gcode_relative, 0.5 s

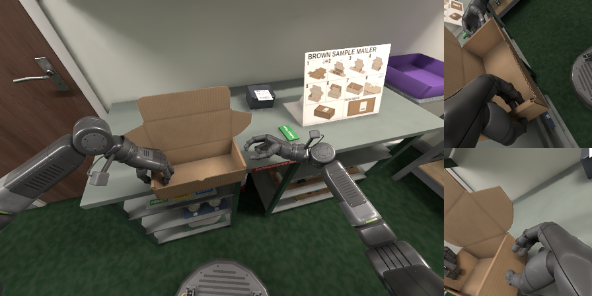R 484 -71 906, -33 91 -25, 94 34 -1, 30, tips 16 24 124, 23 70 125, 6 70 125, -10 40 66, -21 39 60. L 360 225 891, -5 13 -99, -32 94 14, 19, tips 15 -32 121, 23 -66 126, 5 -67 126, -10 -43 58, -22 -42 52. Base. Head 3 45. Camera 101 5 1357, 66 4 -75, 6 -100 0

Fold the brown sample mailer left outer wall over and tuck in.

T1 G91 G1 X-0.2 Y2.3 Z-6.0 A2.2 B0.6 C-0.4 S30.7
T2 G91 G1 X-0.3 Y0.0 Z0.1 A0.0 B0.0 C0.0 S4.9
T2 M100 (thumb) -0.8 7.0 4.2
T2 M100 (index) 0.4 1.2 -0.3
T2 M100 (middle) 1.0 0.1 -0.2
T2 M100 (ring) 0.1 1.9 3.8
T2 M100 (little) 0.7 1.8 3.8
